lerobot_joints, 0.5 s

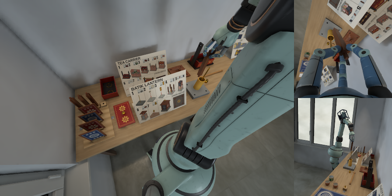R joints 62 2 102 16 61 -61, 268 -378 1222, 25 -11 -96, 96 -10 26, 19, tips 0 -15 147, 17 9 151, -16 8 150. Torso joints 311. Base. Head -32 57. Camera 28 173 1550, 46 -29 -84, -53 -85 0
{"j1.pos": 61.7, "j2.pos": 2.4, "j3.pos": 102.3, "j4.pos": 16.3, "j5.pos": 61.0, "j6.pos": -60.9, "grip.pos": 13, "thumb_x.pos": 0.0, "thumb_y.pos": -14.7, "thumb_z.pos": 146.7, "index_x.pos": 16.7, "index_y.pos": 8.7, "index_z.pos": 150.8, "middle_x.pos": -16.5, "middle_y.pos": 8.4, "middle_z.pos": 150.5, "t1.pos": 311.3, "forward.pos": 0.0, "left.pos": 0.0, "turn_left.pos": 0.0, "pan.pos": -32.0, "tilt.pos": 57.3}

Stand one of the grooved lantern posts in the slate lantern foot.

{"j1.pos": 70.5, "j2.pos": 14.5, "j3.pos": 109.6, "j4.pos": 26.7, "j5.pos": 48.0, "j6.pos": -75.3, "grip.pos": 3, "thumb_x.pos": 0.0, "thumb_y.pos": -9.9, "thumb_z.pos": 144.5, "index_x.pos": 5.9, "index_y.pos": 3.7, "index_z.pos": 146.6, "middle_x.pos": -5.1, "middle_y.pos": 3.6, "middle_z.pos": 146.2, "t1.pos": 311.3, "forward.pos": 0.1, "left.pos": 0.0, "turn_left.pos": 0.0, "pan.pos": -31.9, "tilt.pos": 57.2}
